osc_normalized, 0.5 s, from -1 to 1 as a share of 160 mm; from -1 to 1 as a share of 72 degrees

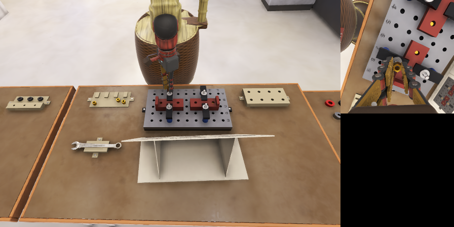R 385 23 125, 0 0 -100, 89 46 0, 16. Base. Camera 958 61 709, -59 -4 -81, -2 100 -4

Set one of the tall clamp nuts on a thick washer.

[0.000, 0.004, -0.070, 0.000, 0.000, 0.000, 0.84, 0.000, 0.000, 0.000]
